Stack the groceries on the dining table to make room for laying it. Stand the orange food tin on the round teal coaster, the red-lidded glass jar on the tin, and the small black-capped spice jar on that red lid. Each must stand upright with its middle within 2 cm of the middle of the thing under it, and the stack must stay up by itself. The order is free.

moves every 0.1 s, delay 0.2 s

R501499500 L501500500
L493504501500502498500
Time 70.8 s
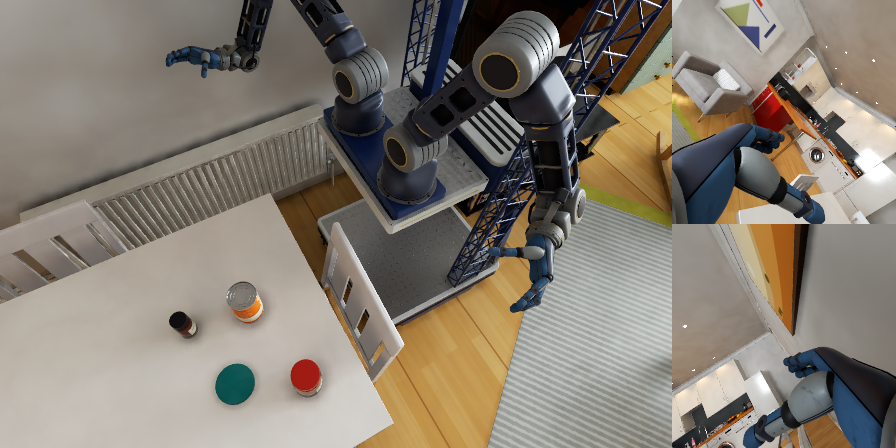C559 R395687488479483404411463526081t513490603i518589604m503590605r489590602e465637532 L575664318406493468469488594081t513510603i518411604m503411605r489410602e571603386

L481510502499504496500
L469516503498507494500
L459521504498509491500
L454524504498510490500
L453524504497510490500
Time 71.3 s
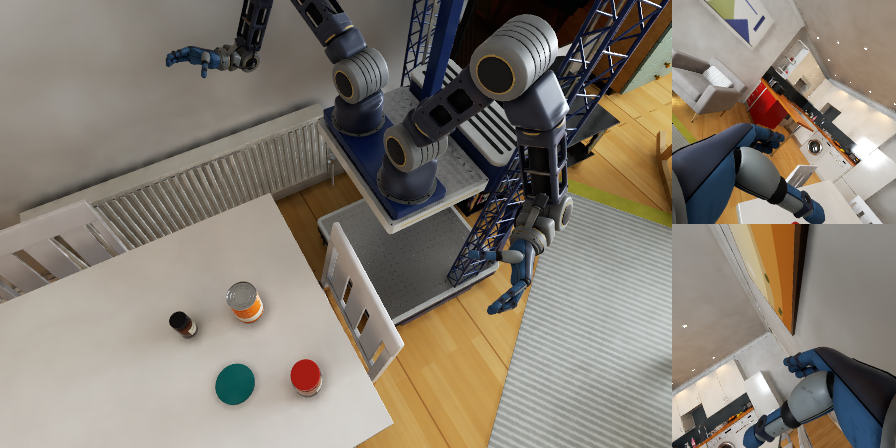C559 R395687488479483404411463526081t513490603i518589604m503590605r489590602e465637532 L564670319403500476476492597081t513510603i518411604m503411605r489410602e570603384

L454524504497510490500
L453524505498510490500
L453525505498510490500
L453524504498510490500
L453524504498510490500
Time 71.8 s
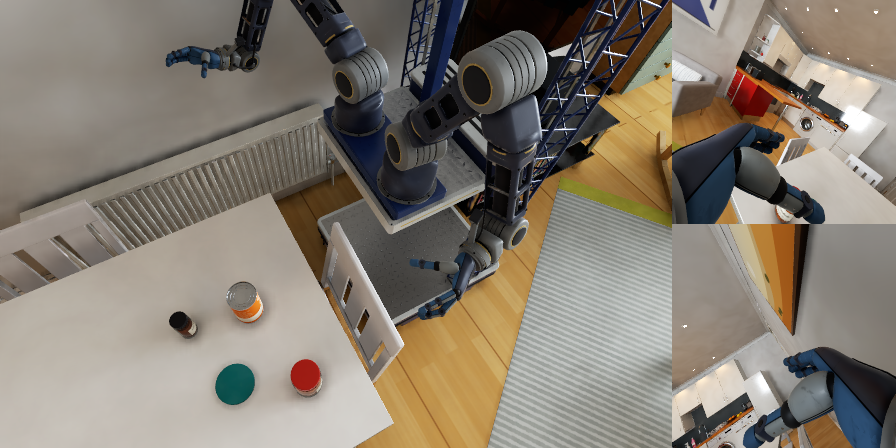C559 R395687488479483404411463526081t513490603i518589604m503590605r489590602e465637532 L537685322402518494494500600081t513510603i518411604m503411605r489410602e564605378

L453524505498510490500
L453524504497510490500
L453524504497510490500
L453524504498510490500e480508486
L453524504498510490500
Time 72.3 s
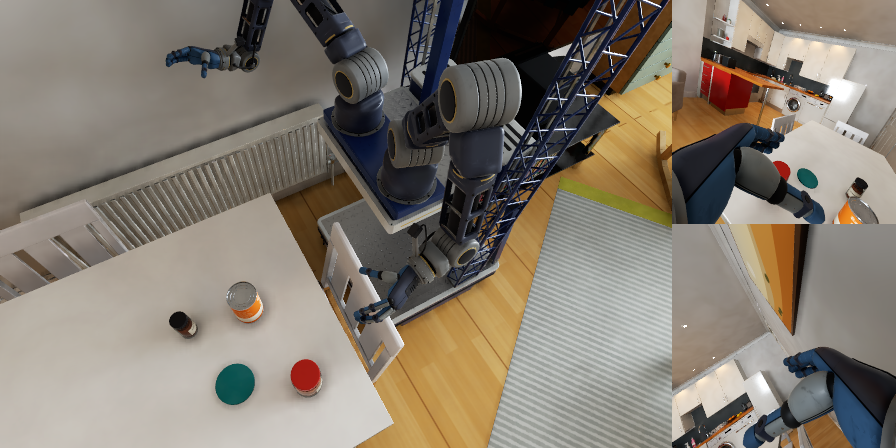C559 R395687488479483404411463526081t513490603i518589604m503590605r489590602e465637532 L511699325408537511514504599081t513510603i518411604m503411605r489410602e555608369

L453524505497510490500
L452523505497510490500
L452523505498509490500
L453524504498509490500
L452524505497510490500
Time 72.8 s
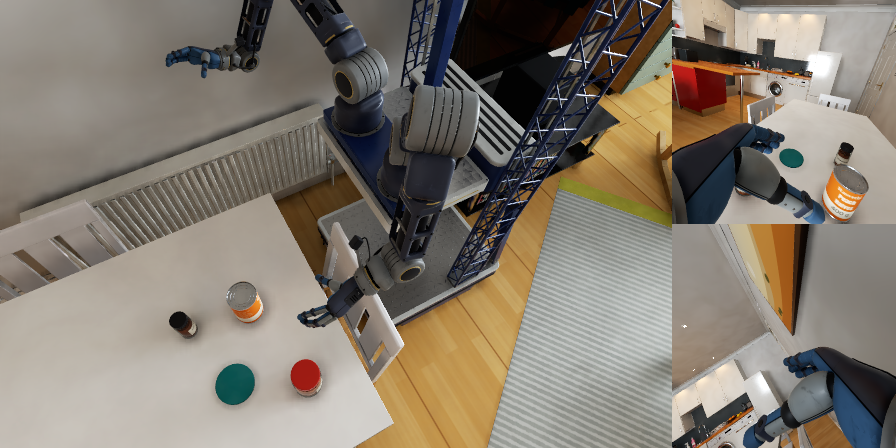C559 R395687488479483404411463526081t513490603i518589604m503590605r489590602e465637532 L484714327420554526534503594081t513510603i518411604m503411605r489410602e541614361

L452524505497510490500
L459520504498507493500e473515493
L469516503e480514493
L482510502
L493503502
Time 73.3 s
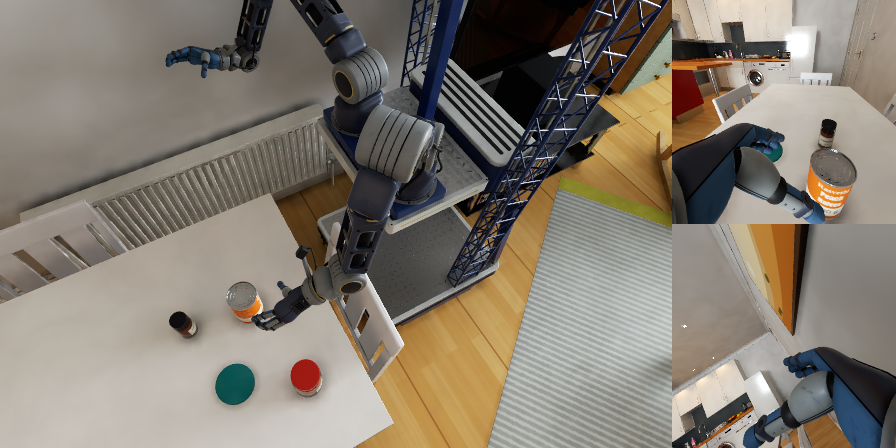C559 R395687488479483404411463526081t513490603i518589604m503590605r489590602e465637532 L459727330435567536548500587081t513510603i518411604m503411605r489410602e524621356

hold
hold
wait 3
L502498499
hold
hold
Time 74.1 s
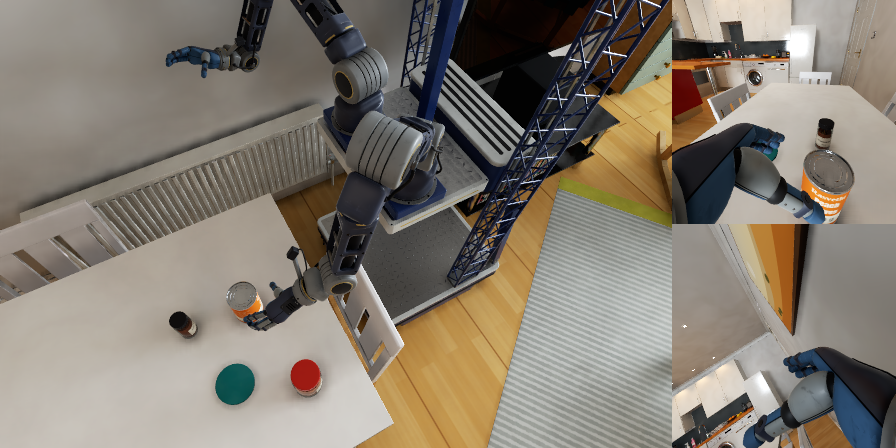C559 R395687488479483404411463526081t513490603i518589604m503590605r489590602e465637532 L456729331435567535548500588081t513510603i518411604m503411605r489410602e520624355

L500501502
L492508506
L484516510
L478521514
L476523515
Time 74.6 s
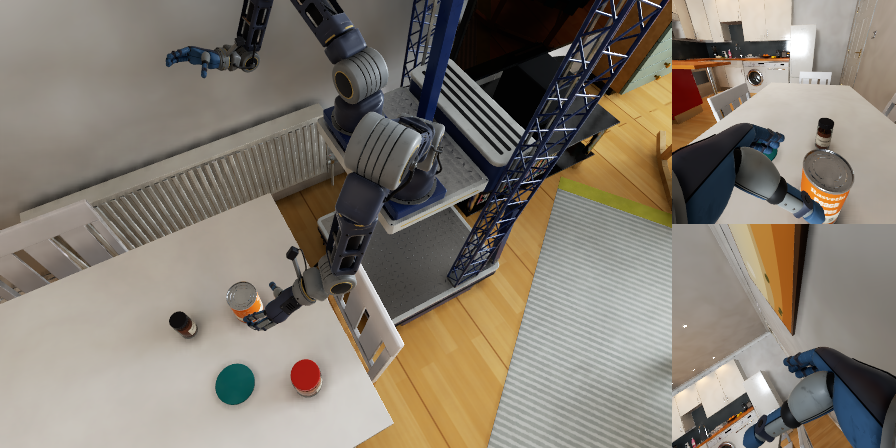C559 R395687488479483404411463526081t513490603i518589604m503590605r489590602e465637532 L455730331435567535548500588081t513510603i518411604m503411605r489410602e519625355

L480519512500500500500
L487513508
L491509506
L493507504
L496503503
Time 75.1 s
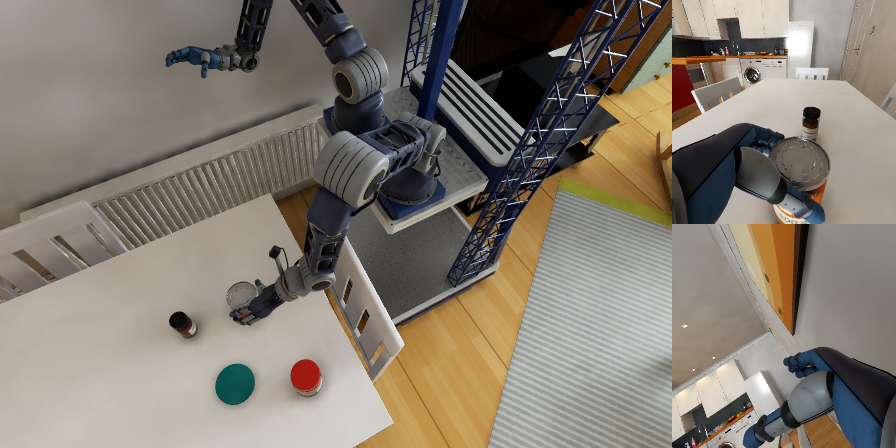C559 R395687488479483404411463526081t513490603i518589604m503590605r489590602e465637532 L444741338435567536548500588081t513510603i518411604m503411605r489410602e507634354

hold
hold
hold
Lm500512500r500512500
hold
Lm500512500r500511500
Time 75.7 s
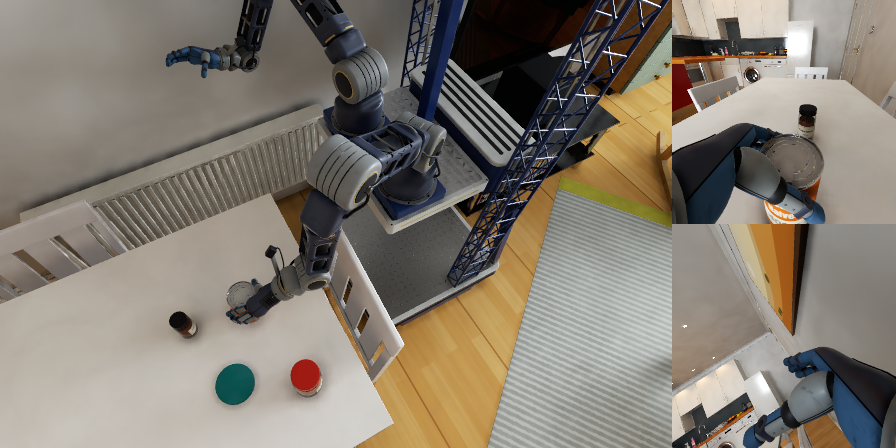C559 R395687488479483404411463526081t513490603i518589604m503590605r489590602e465637532 L441743339435567536548500588081t513511603i518410604m503411605r489410602e504636354

Lt500499501m500499500r500501500
Lt500481504i500510503m500503500
Lt501462503i499520504m500508500
Lt502450499i499527504m500514499
Li499526503m500516499
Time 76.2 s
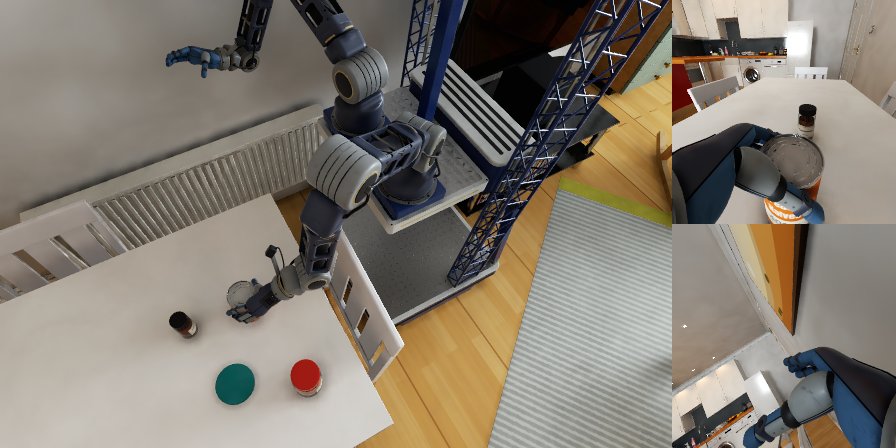C559 R395687488479483404411463526081t513490603i518589604m503590605r489590602e465637532 L441743339435567536548500588080t512508604i518412605m503419605r489420602e504636354

L500495493501499500500i499525503m500517499e506498497
L500488482501498500500e511493498
L499481470500495500500m501518498e512490500
L498477460499492500500e512490500
L498479453499490500500e510495498
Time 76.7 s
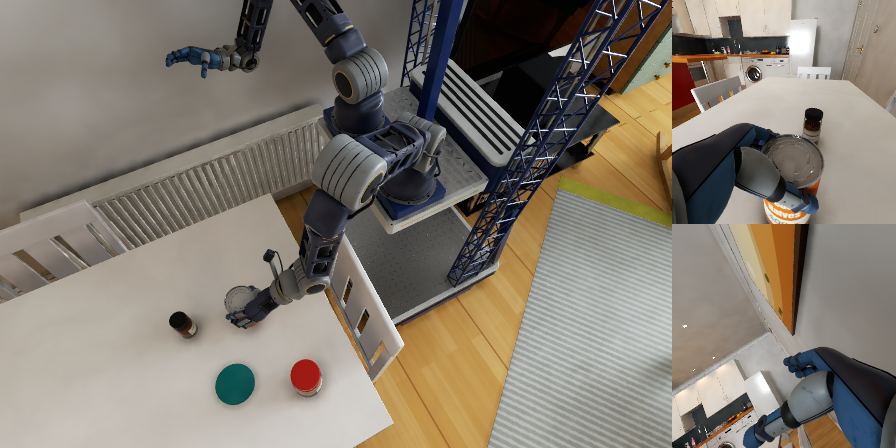C559 R395687488479483404411463526081t513490603i518589604m503590605r489590602e465637532 L441740334435567535546499589071t511501605i517416606m503420605r489420602e506635353

L498484450500490500500
L498489449500490500500
L498492449500490501500
L498498454500491501500e501515488
L498507462500492500500t505459497m501516498e498520487
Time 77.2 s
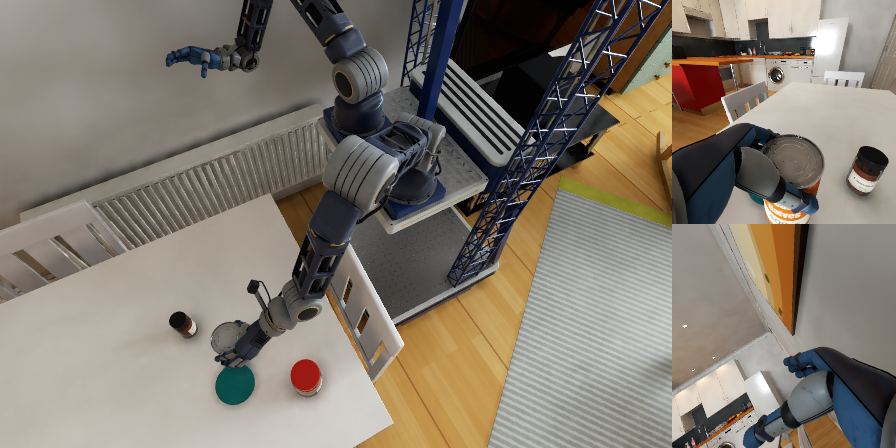C559 R395687488479483404411463526081t513490603i518589604m503590605r489590602e465637532 L439733307430568522529499596071t511501605i517416606m503420605r489420602e511633351

L499513474499494500500e495520489
L501515488e494516492
L501511497e495510496
L500504501500500500500
hold
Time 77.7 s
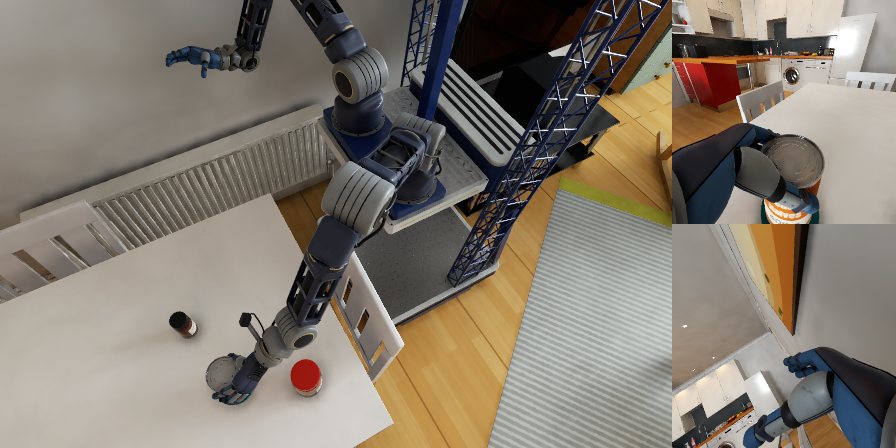C559 R395687488479483404411463526081t513490603i518589604m503590605r489590602e465637532 L438739291427567514519500598071t512501605i517416606m503420605r489420602e510642345

hold
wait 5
L500499501
L500501501
L501503501
L502504500
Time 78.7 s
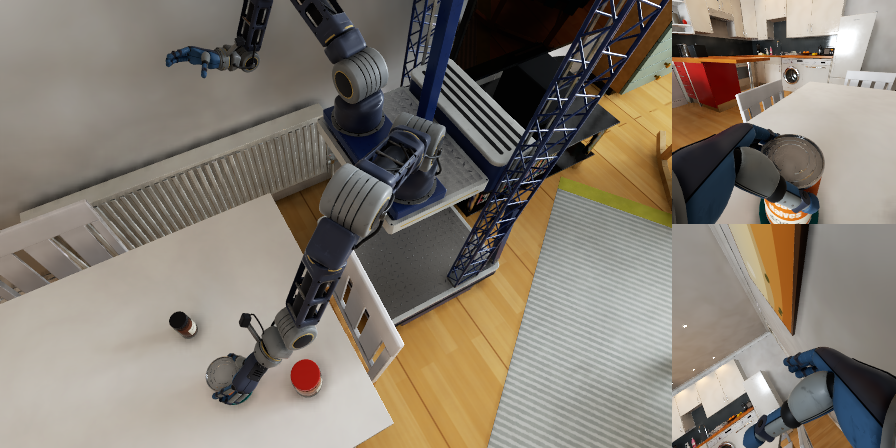C559 R395687488479483404411463526081t513490603i518589604m503590605r489590602e465637532 L438740292427567515519500598071t512501605i517416606m503420605r489420602e509644345

L501504500
L501503500
L501505501
L501498500
Lt502460497i499523502m499516499
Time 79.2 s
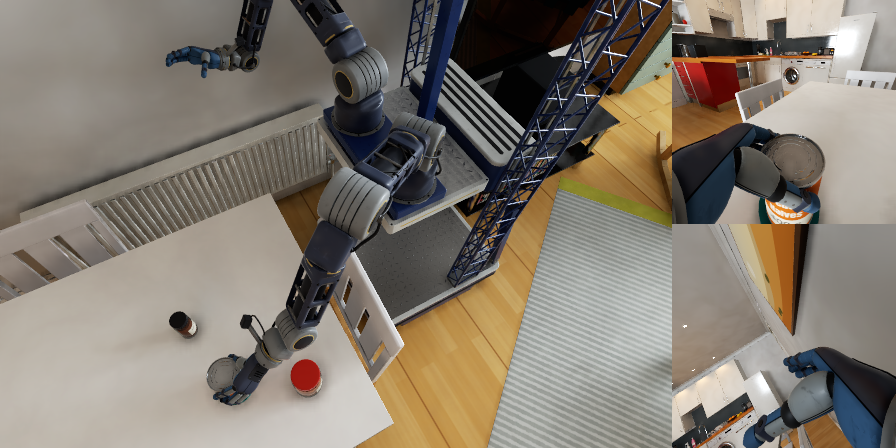C559 R395687488479483404411463526081t513490603i518589604m503590605r489590602e465637532 L438742292427567514519500598071t514501605i518416606m504420605r489420602e508645345

hold
L501498501
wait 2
L501499500t501474501i500513502m500511500
Lt500494501i500503501m500503500
Lt500501500i500499500m500499500r500498500
Lt500503500i500498500m500496500r500496500
Lt500503499i500497499m500491500r500491500
Lt501503499i500497499m500491500r500492500
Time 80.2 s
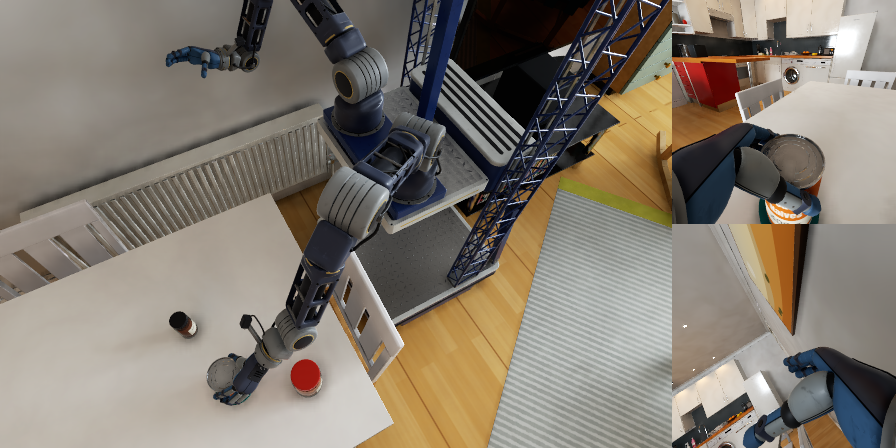C559 R395687488479483404411463526081t513490603i518589604m503590605r489590602e465637532 L438742292427567514519500598074t513504605i517416606m503420605r489420602e508645345

Lt501503499
Li501498499m501498499
Li501497499m501500500
hold
Li500497499
hold
Li499500500
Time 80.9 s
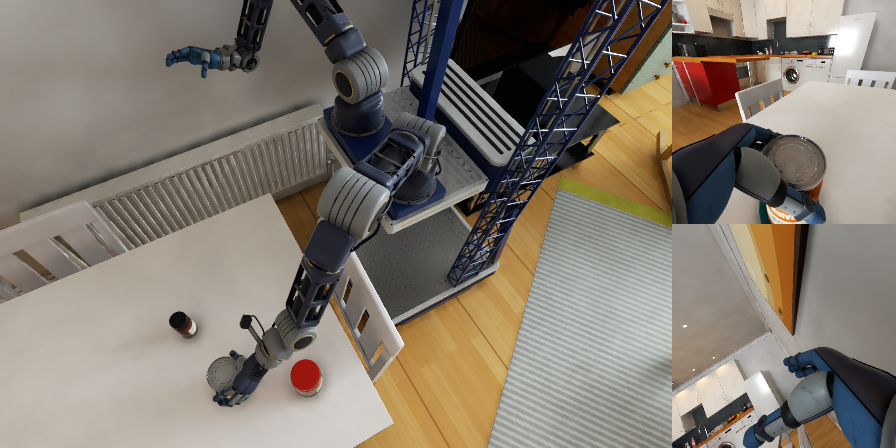C559 R395687488479483404411463526081t513490603i518589604m503590605r489590602e465637532 L438742292427567515519500598081t513511603i518411604m504410605r489410602e508645345

Li500501500
hold
hold
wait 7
L509491499t500498501i500501501m500502500r500501500
L519483497
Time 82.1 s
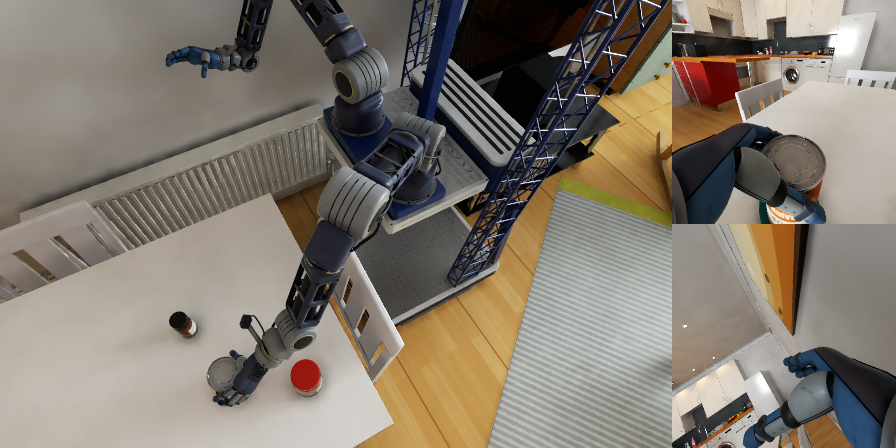C559 R395687488479483404411463526081t513490603i518589604m503590605r489590602e465637532 L438742292427567514519500598081t513511603i518411604m504410606r489410602e508645345

L528476496
L535473495500499500500
L542476496500497500500e530476504
L547484499500496500500
L549493501500496501500
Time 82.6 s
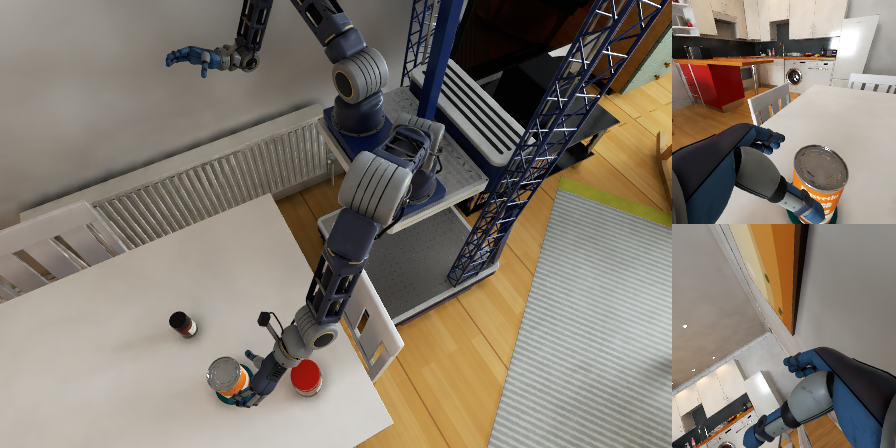C559 R395687488479483404411463526081t513490603i518589604m503590605r489590602e465637532 L451731289427567513518500598081t513509604i518412605m504412605r489411602e517636346

L549500503500497501500
L550504504500497500500e525494498
L550504504500496500500
L549504504500496500500
L547503504500497500500
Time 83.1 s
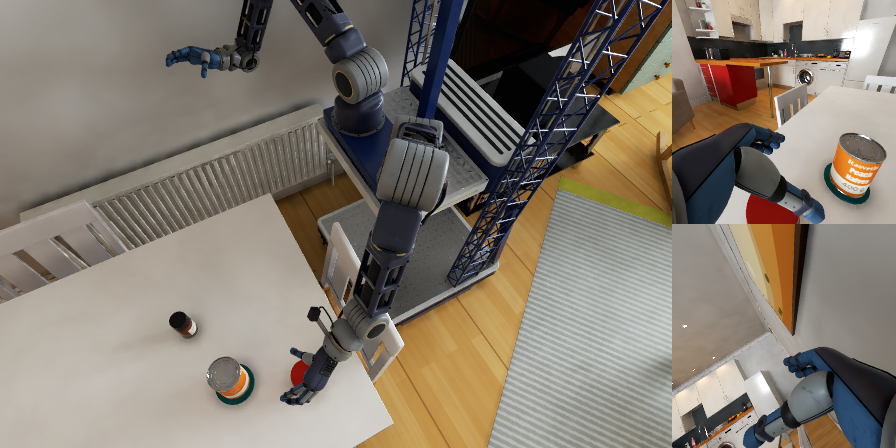C559 R395687488479483404411463526081t513490603i518589604m503590605r489590602e465637532 L478730291426567508510500599081t513509604i518412605m504412605r489411602e531629347

L538503503500497501500
L527502502e516500498
L515501501
hold
hold
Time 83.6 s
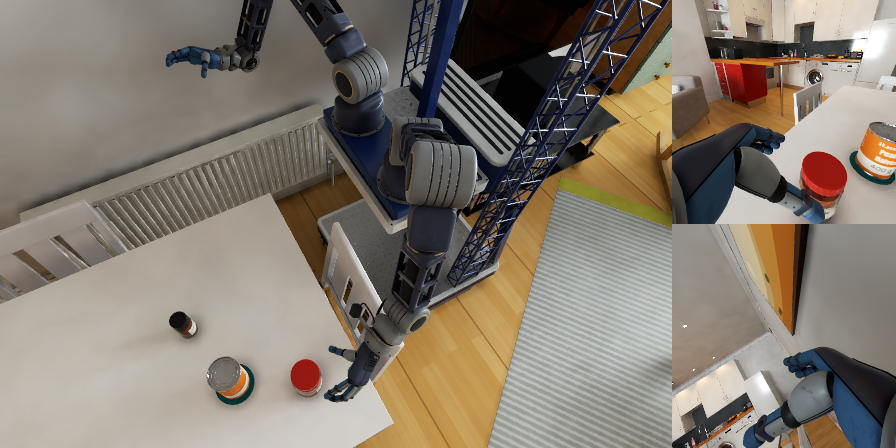C559 R395687488479483404411463526081t513490603i518589604m503590605r489590602e465637532 L498732292425566504505500600081t513509604i518412605m504412605r489411602e542628346

hold
hold
L491508501500499500500t500501500i500499500m500498500r500499500
L480517502
L473523502
L473524502
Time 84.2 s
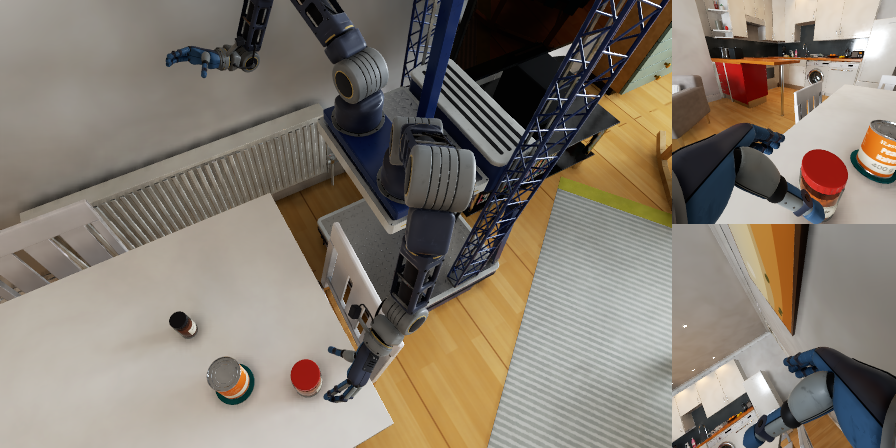C559 R395687488479483404411463526081t513490603i518589604m503590605r489590602e465637532 L496734292425566503505500600081t513509604i518412605m504411606r489411602e541629345

L478520502
L485514501
L490510501
L492507501
L496503501
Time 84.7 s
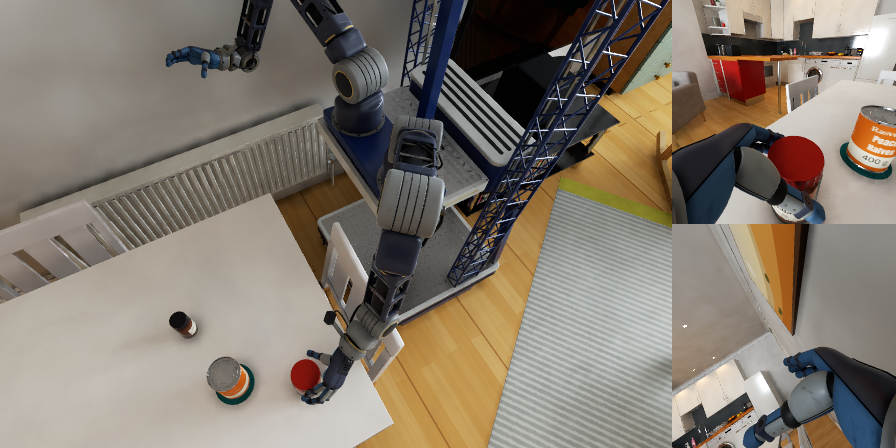C559 R395687488479483404411463526081t513490603i518589604m503590605r489590602e465637532 L484745293425566503504500600081t513510603i518412605m504410606r489410602e531639340

hold
Li500499500
Li500498500
Lt499491501i499500500m500506500r500506500
L500499500t499484501i500501500m500512500r500512500
Lr500511500e503500499
Lt500489500m500511500r500511500
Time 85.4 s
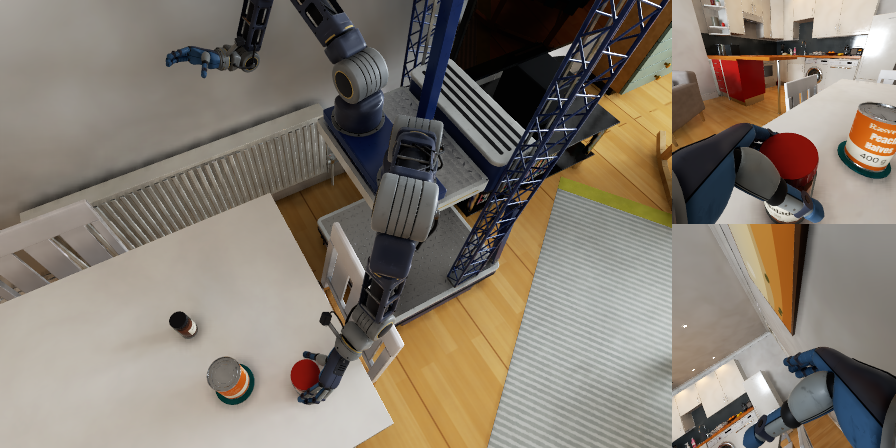C559 R395687488479483404411463526081t513490603i518589604m503590605r489590602e465637532 L482747293425566503504500600081t513505604i517411604m504413606r489414602e529640339

Lt500499500i500503501m499500500r500502500
Lt501482500i500513503m500504500r500501500
Lt502464495i499523503m500509499r500504500
Lt503452487i499528501m500514498r501506500
L501497500t503454488i499522501r501507500
